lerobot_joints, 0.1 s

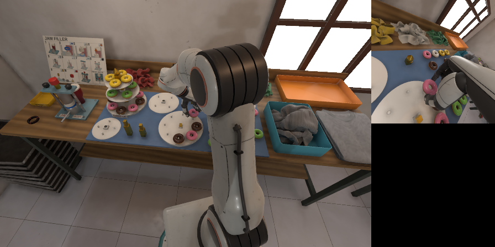R joints -8 21 108 -63 66 91, 617 -50 83, -1 1 -100, 27 -96 -1, 31, tips 21 30 176, 22 102 178, 9 62 97, -14 59 87, -30 57 78. Torso joints 463. Base. Camera 17 139 726, 63 -15 -76, -23 -97 0
{"j1.pos": -7.9, "j2.pos": 20.7, "j3.pos": 107.6, "j4.pos": -63.0, "j5.pos": 66.1, "j6.pos": 91.5, "grip.pos": 23, "thumb_x.pos": 21.3, "thumb_y.pos": 29.7, "thumb_z.pos": 176.1, "index_x.pos": 21.8, "index_y.pos": 102.4, "index_z.pos": 177.8, "middle_x.pos": 9.0, "middle_y.pos": 61.8, "middle_z.pos": 97.1, "ring_x.pos": -13.8, "ring_y.pos": 58.5, "ring_z.pos": 86.5, "little_x.pos": -30.5, "little_y.pos": 56.6, "little_z.pos": 78.1, "t1.pos": 463.0, "forward.pos": 0.0, "left.pos": 0.0, "turn_left.pos": 0.0}

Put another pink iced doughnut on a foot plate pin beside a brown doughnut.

{"j1.pos": -7.9, "j2.pos": 21.0, "j3.pos": 108.1, "j4.pos": -63.1, "j5.pos": 65.3, "j6.pos": 92.4, "grip.pos": 12, "thumb_x.pos": 21.7, "thumb_y.pos": 33.3, "thumb_z.pos": 175.6, "index_x.pos": 21.4, "index_y.pos": 99.9, "index_z.pos": 178.0, "middle_x.pos": 8.9, "middle_y.pos": 61.8, "middle_z.pos": 97.7, "ring_x.pos": -14.0, "ring_y.pos": 58.2, "ring_z.pos": 86.8, "little_x.pos": -30.1, "little_y.pos": 56.6, "little_z.pos": 77.9, "t1.pos": 462.9, "forward.pos": 0.0, "left.pos": 0.2, "turn_left.pos": 0.0}
